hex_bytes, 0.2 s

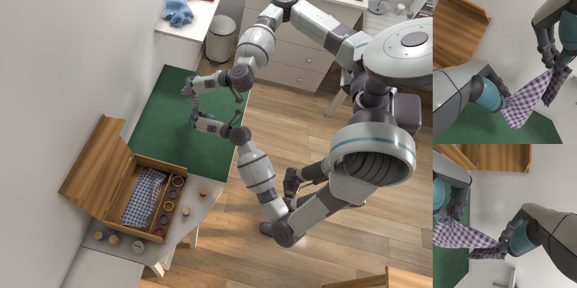R -10 1019 878, -38 61 70, -90 -7 -43, 0, tips 21 47 154, 30 64 155, 6 61 155. L 6 1156 807, -40 44 80, 92 20 35, 0, tips 21 -47 154, 30 -64 155, 5 -60 154. Base. Camera 1328, 8 87 49, 100 -9 0

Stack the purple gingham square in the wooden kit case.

8258057EC8178E3891FEE8008008008008008008008008007E378A76B7A272689AFFF800800800800800800800800800800800800
